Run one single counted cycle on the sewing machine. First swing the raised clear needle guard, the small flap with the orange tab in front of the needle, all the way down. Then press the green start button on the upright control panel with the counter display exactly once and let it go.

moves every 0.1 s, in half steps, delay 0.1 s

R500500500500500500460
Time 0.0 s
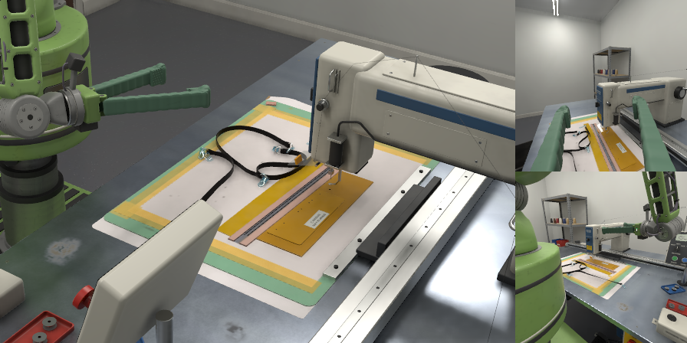C532 R471686625581507559559488420140e392595621

R502506504498502504460
R509516511495504512460
R514528519492506521500
R518536523488506525460
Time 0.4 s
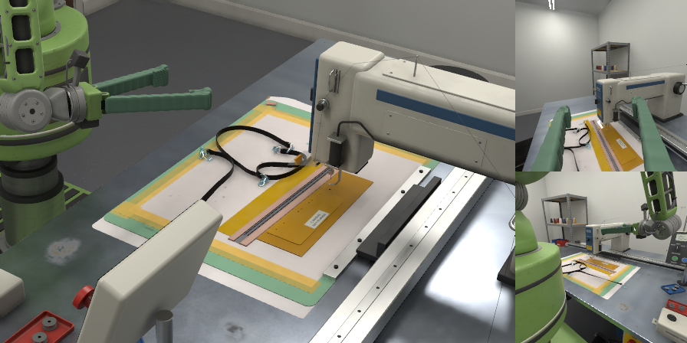C532 R472688627581513557558490419135e393593623

R518540526487508529460
R519544530485508533460
R519546532485508533460
R521546530485510533460
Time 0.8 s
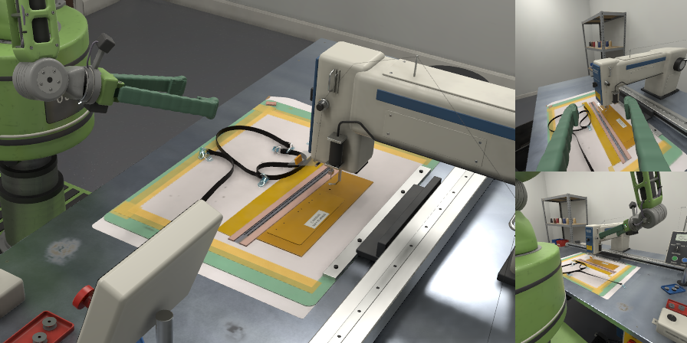C532 R476697633579536549555494416101e396583632

R519548530485510533460
R517548535487512533460
R519548536487512531460
R519550538485512531460
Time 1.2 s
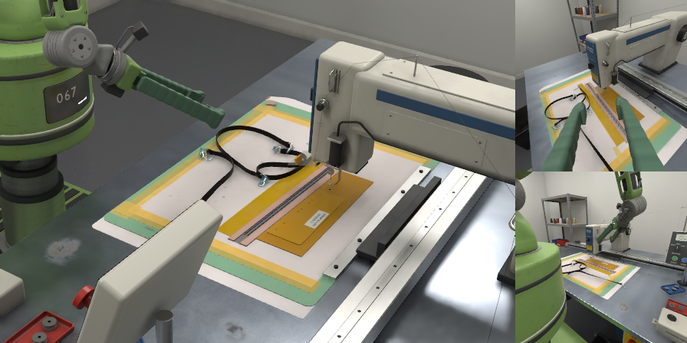C532 R481708640571559538548499412065e402573644

R520550542487514531460
R520550546487516531460
R525554552489518531460
R531558559490520529467
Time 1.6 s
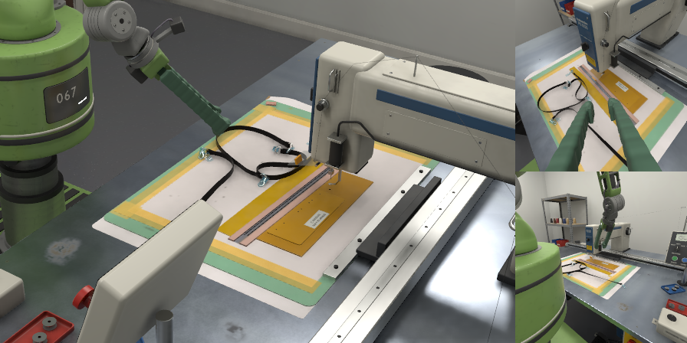C532 R485720650558577525538500408029e410568658

R536556563492522525500
R538550565498524518500
R541542561501524512500
R547536554503524506500
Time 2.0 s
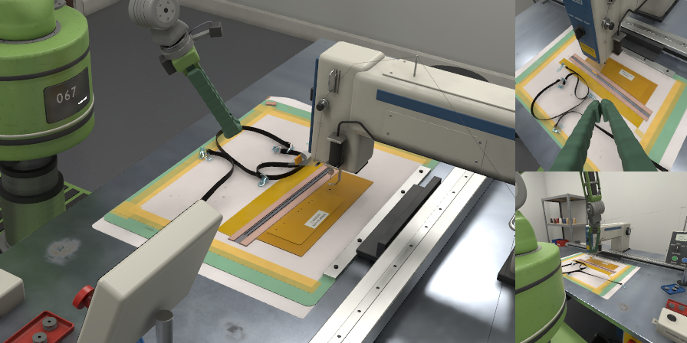C532 R494732664547587513522503402000e424569670

R550530548506524501500
R552526540506522497500
R551522530505522494500
R548518522505520494500
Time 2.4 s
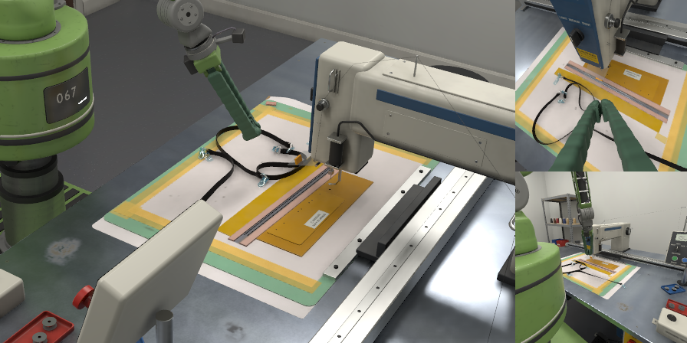C532 R505738674548588508504506400000e435574679

R543514514505518494500
R535510507503514494500
R522506500501510494500
hold
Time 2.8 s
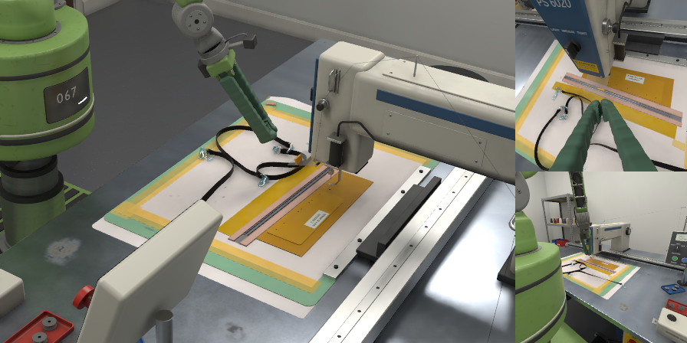C532 R513741676552585504492510401000e442578682

hold
hold
R504500502
R528508502500498500500
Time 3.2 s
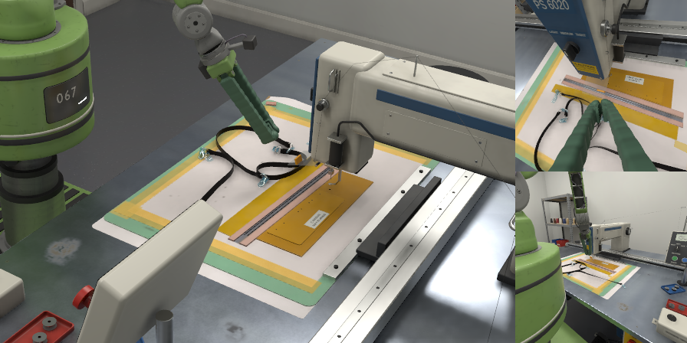C532 R514742676553585503491510401000e443579682

R554518501500498498500
R566526500
R560530501500500496500
R538530501
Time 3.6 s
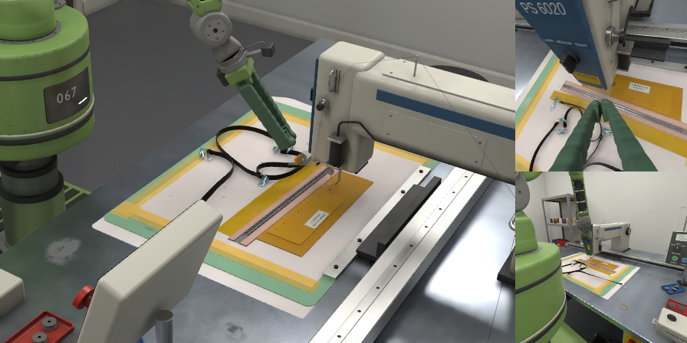C532 R525746676554584504492510401000e448584683

R516532499501500494500
R506536497501500494500
R502540496499500494500
R504540498499500492500
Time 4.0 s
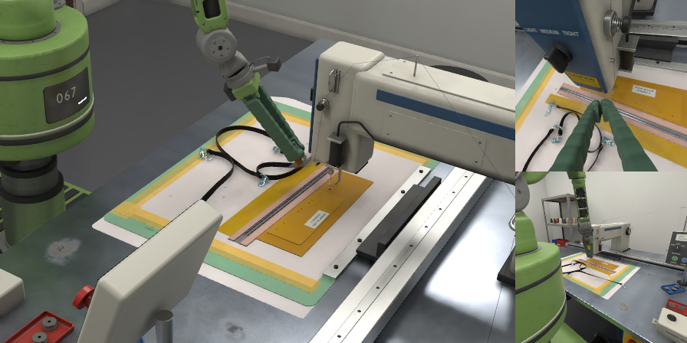C532 R529754676556582505492511401000e454592681

R506540495501500492500
R511536493501500494500
R515532491499500494500
R513528491499500494500
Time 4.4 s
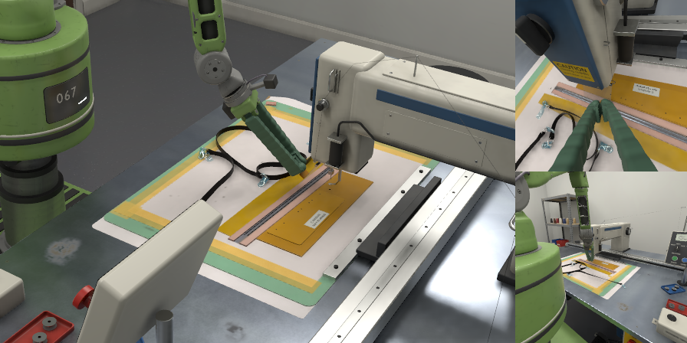C532 R531762675561579505493511401000e459602678

R511522493
R511512493500500498500
R512506495
R508502495
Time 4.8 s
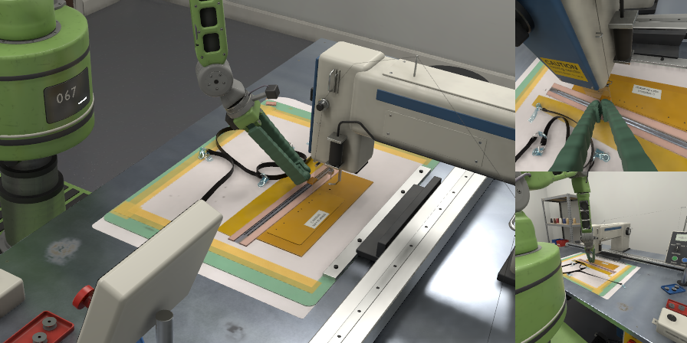C532 R534766673562578505494511401000e461607676

hold
hold
R479490494502502504500
R455478488503504508500
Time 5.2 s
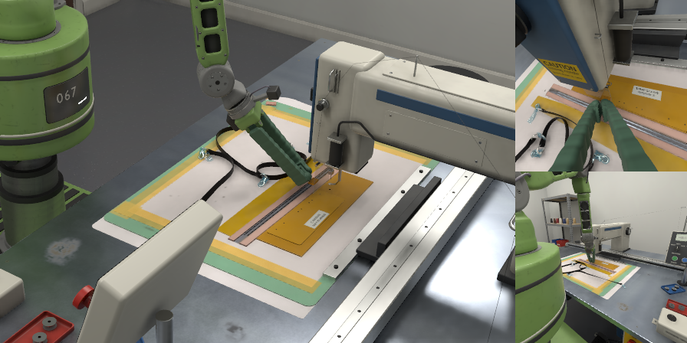C532 R534766673562578505494512401000e461608676

R434466478501504512500
R421464469501506516500
R416466455502508518500
R415468443500508520500
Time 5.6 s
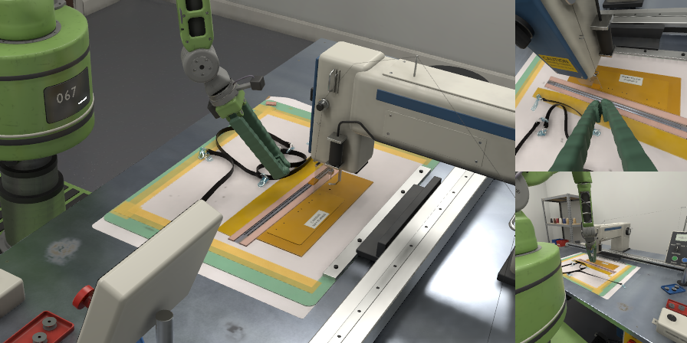C532 R519759667555583504488512401000e454597673

R418472433498508518500
R421476427497510516500
R427478422497510514500
R431478418495510512500
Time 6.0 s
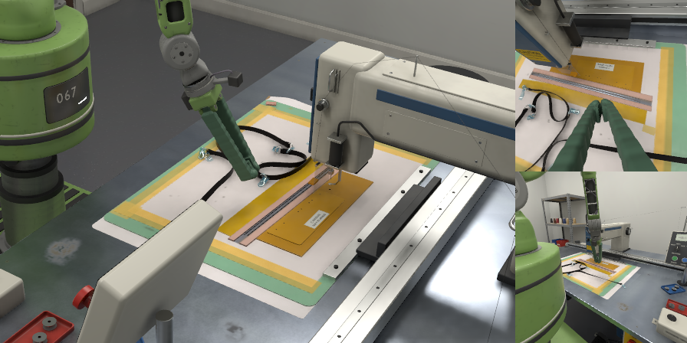C532 R501753652545589500480510402000e443587666

R434480413495510510500
R438482411495510508500
R442482409494510505500
R444480407494510503500
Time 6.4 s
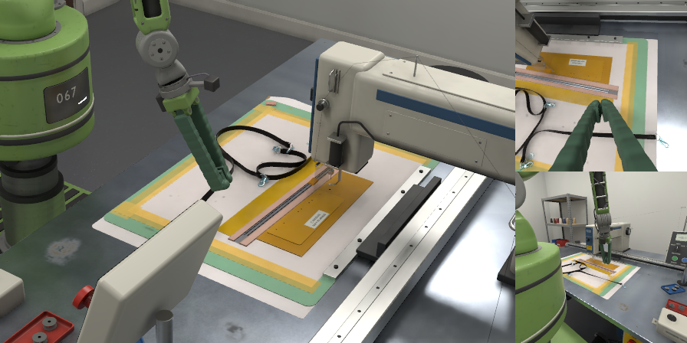C532 R486748633540592494473505404000e432581659

R448480406494510503500
R453478404494510501500
R455476404494510499500
R455476404494510497500
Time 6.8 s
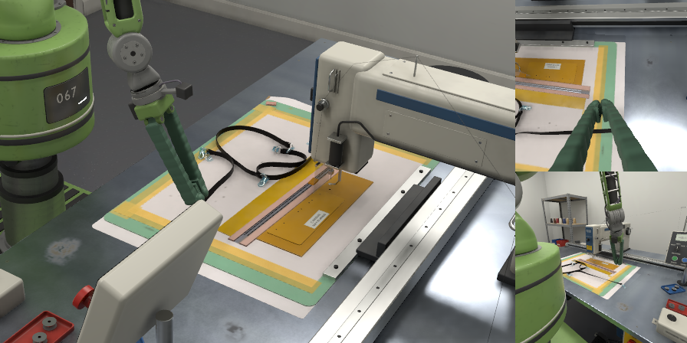C532 R475744612539591488466502406000e421579650

R457474401492510495500
R459474401491510493500
R461472401493510491500
R463470401493510491500
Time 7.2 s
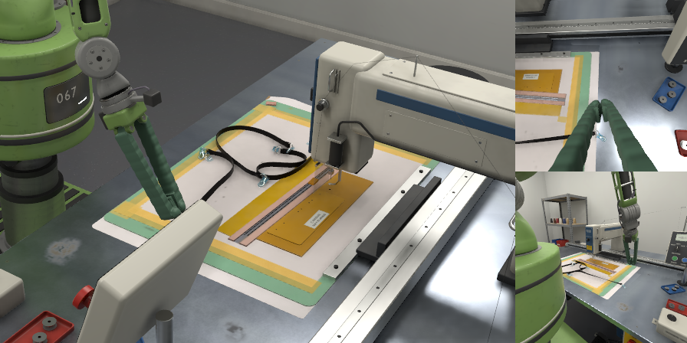C532 R465738591543588481459500409000e410578643

R463470401493510491500
R465468403493508489500
R463468403491508487500
R463468403491508487500
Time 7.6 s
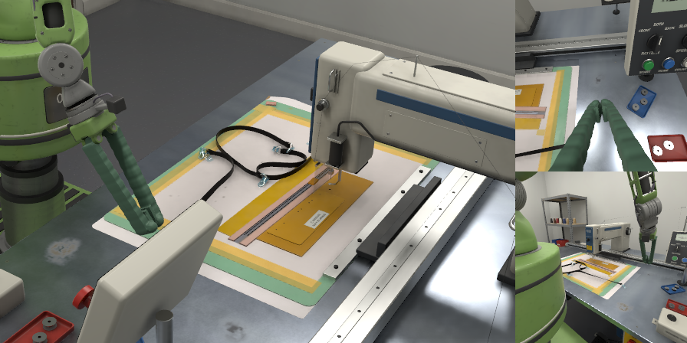C532 R457732569549584474454500411000e400579637

R468468410493508487500
R473470420493506489500
R476478436495506490500
R482484453495506492500
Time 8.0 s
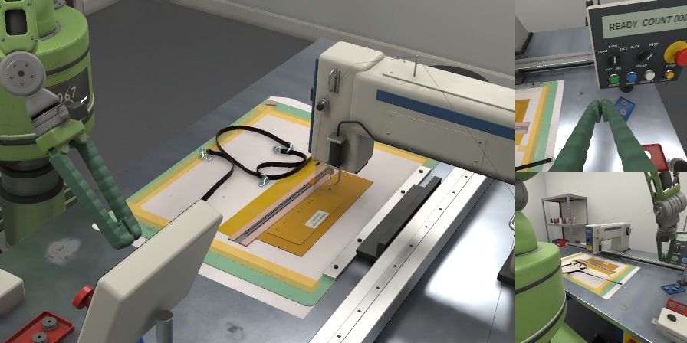C532 R450725551555577468450500414000e391582631

R492490475
R497496492
hold
hold
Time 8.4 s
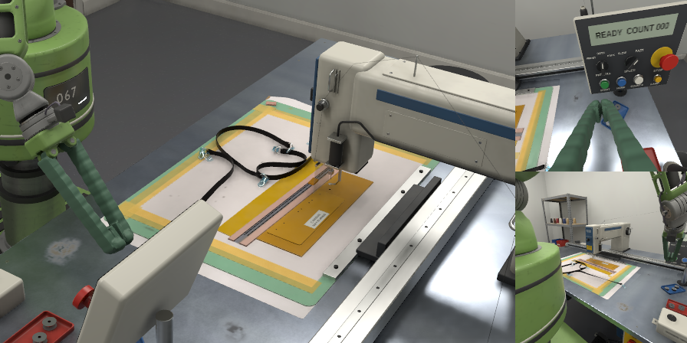C532 R448724546556576466448500415000e389583630

R511508483500500498500
R521516466498500496500
R529520459
R533516463498500496500
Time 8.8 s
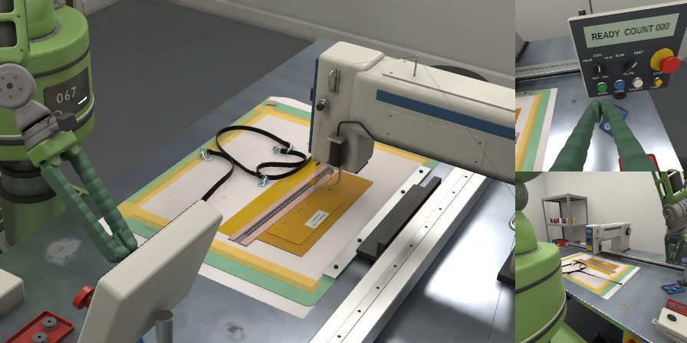C532 R451726541557575466448500415000e390586627

R532512471
R526512478
R521510484
R517506490
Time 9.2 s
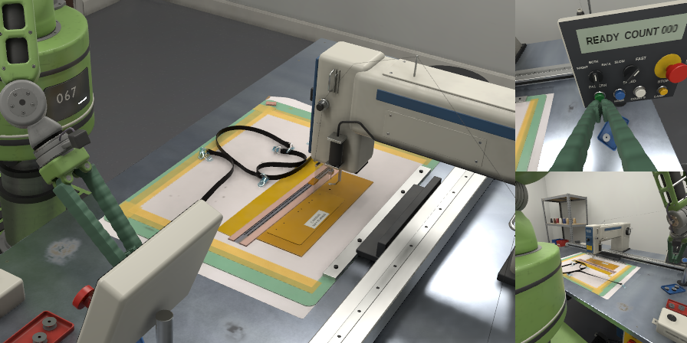C532 R457729535558574465448501414000e393593623

R511504493
R508502495
hold
hold
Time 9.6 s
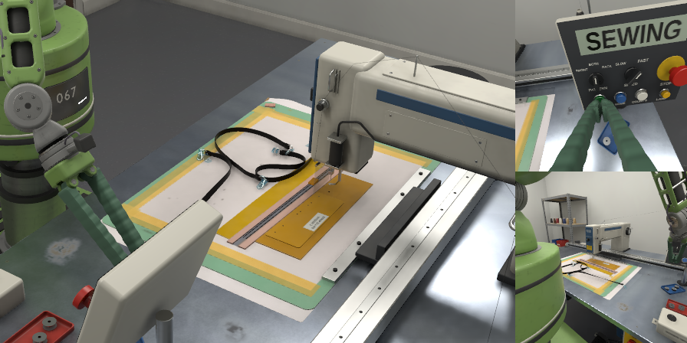C532 R459730534558573465448500415000e394594622

hold
hold
R492498505
R477492514
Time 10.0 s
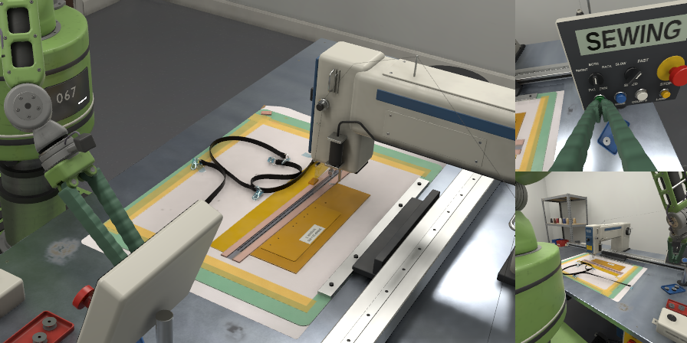C532 R459730534558573465448500415000e394594622

R460486528500500502500
R451480540502500504540
R453476554505500506540
R460472566505500506540
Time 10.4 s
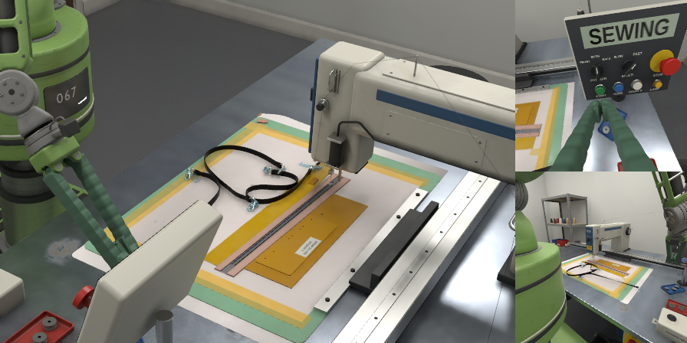C532 R450726541557574465447500415000e390588626

R474472575505500506540
R493472579505500508540
R509476576505498508540
R516478569505498506540
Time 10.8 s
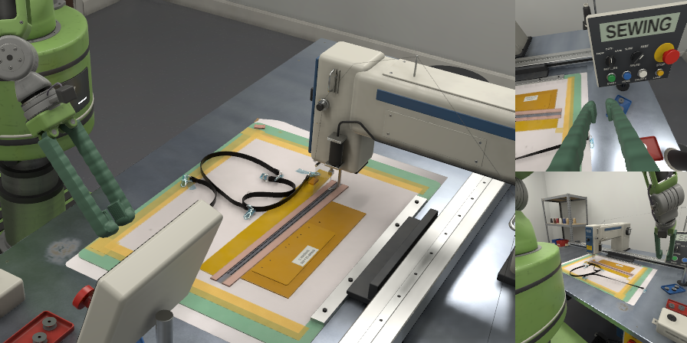C532 R446720557553577466447499415026e388576636

R515484553504498504540
R515488539504498504540
R510496521504500502540
R503500508502500500540
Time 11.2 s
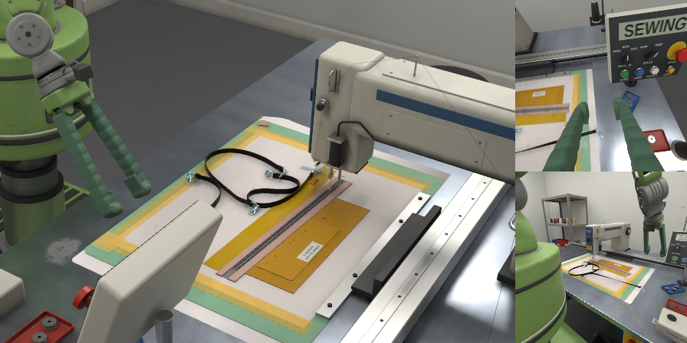C532 R449716568551580468448499415062e391570645

R498500500500498500540
R500500498500498500540
R502500500500500500540
R500502500500500500540
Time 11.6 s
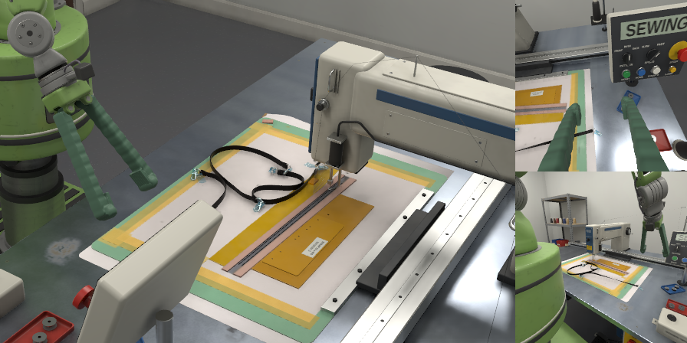C532 R449716568551580468448500415098e391569645

R500500500500500500537
hold
R500500500
hold
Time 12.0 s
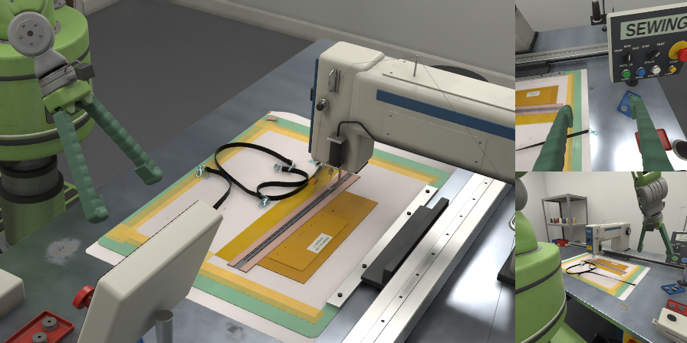C532 R449716568551580468448500415134e391569645

hold
hold
hold
hold
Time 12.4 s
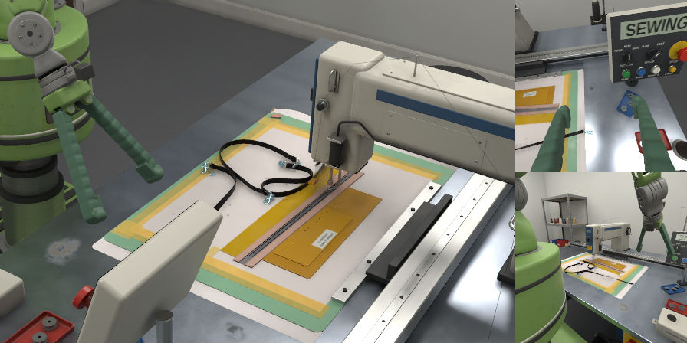C532 R449716568551580468448500415140e391569645

hold
hold
hold
hold
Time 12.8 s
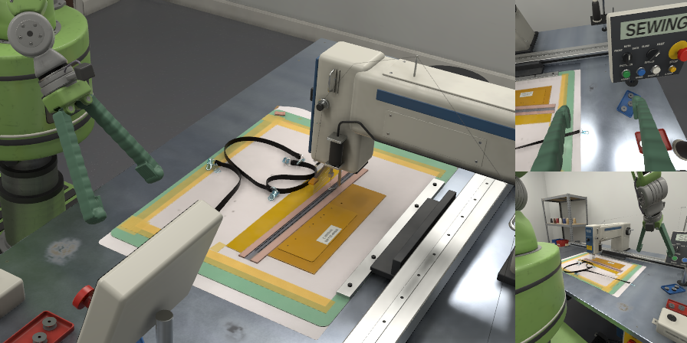C532 R449716568551580468448500415140e391569645

hold
hold
hold
hold
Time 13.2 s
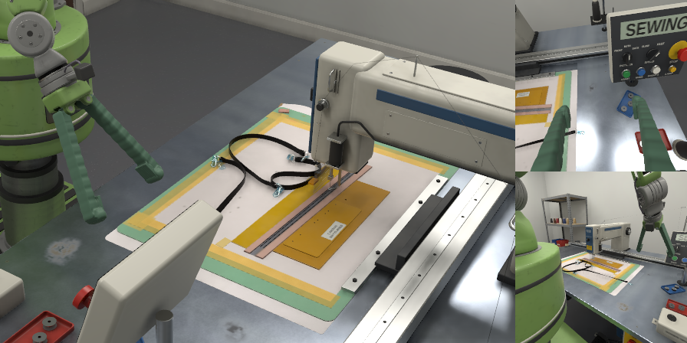C532 R449716568551580468448500415140e391569645

hold
hold
hold
hold
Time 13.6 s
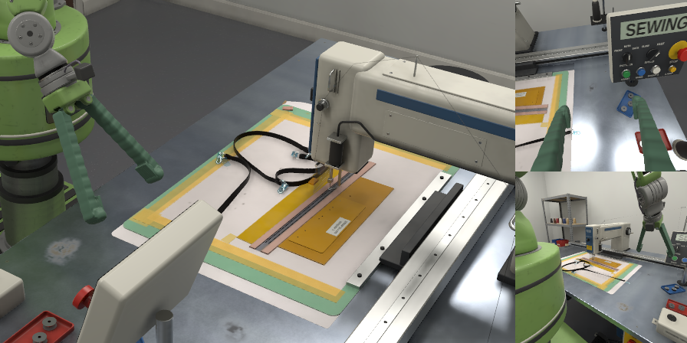C532 R449716568551580468448500415140e391569645

hold
hold
hold
hold
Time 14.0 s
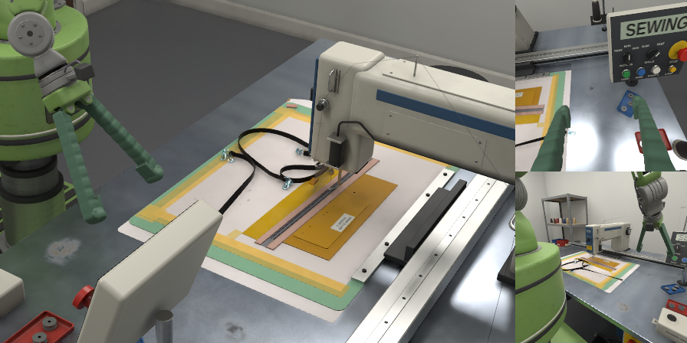C532 R449716568551580468448500415140e391569645

hold
hold
hold
hold
